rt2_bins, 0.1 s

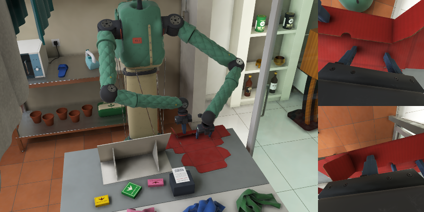R 598 197 808, 25 3 -97, -7 100 1, 0. L 661 315 797, -30 0 -95, -1 100 0, 80. Base. Camera 2221 -292 2138, -82 16 -55, 20 98 -2

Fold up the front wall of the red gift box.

0 128 128 128 128 128 128 255 128 128 128 128 128 128 70 128 128 128
